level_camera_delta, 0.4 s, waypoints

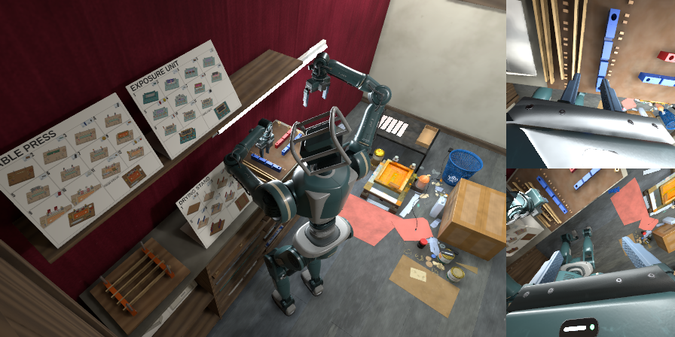R 296 932 1298, 0 100 0, 85 0 53, 110. L 51 1286 1280, 0 100 -2, 67 1 74, 38. Base. Camera 1430, -1 74 67, 100 1 0

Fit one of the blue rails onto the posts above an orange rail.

R500500500 L510549538502486500500 B500500500
